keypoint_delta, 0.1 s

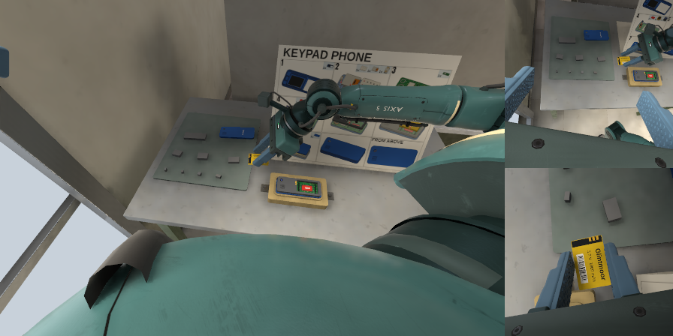R 16 407 358, -57 82 3, 5 -1 100, 33. L -240 67 167, 27 68 68, 94 -3 -35, 110. Base. Head -25 52. Camera 486, 0 79 62, 100 0 0

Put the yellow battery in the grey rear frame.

R544500475498500508501500499 L500500500500500500500500500 B500500500
